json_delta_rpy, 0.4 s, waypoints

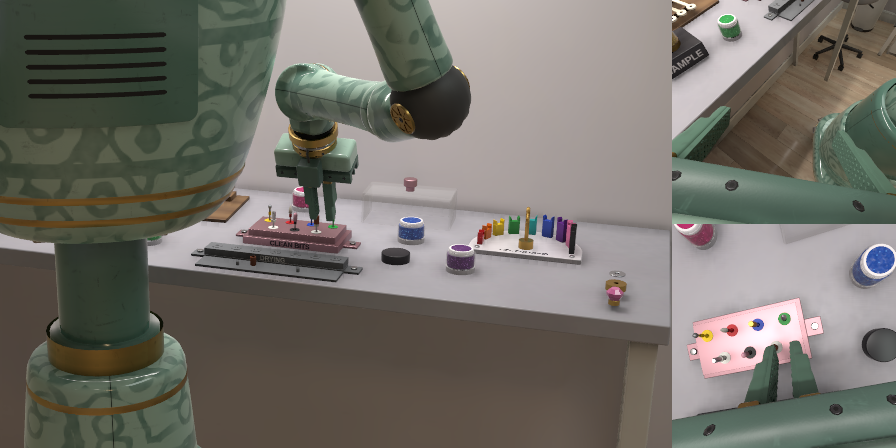R 385 -333 60, 33 -18 -93, -49 -87 -1, 14. L 333 148 60, 9 -77 -63, -98 5 -20, 110. Base. Camera -1159 30 554, 92 -23 -31, -24 -97 2

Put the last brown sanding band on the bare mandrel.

{"right": {"position": {"x": -25.9, "y": 48.6, "z": 14.9}, "rotation": {"roll": -0.1, "pitch": 0.3, "yaw": -0.1}}, "left": {"position": {"x": 0.5, "y": -0.2, "z": 0.3}}, "base": {"forward": 0.3, "left": -0.1, "turn_left": 0.0}}
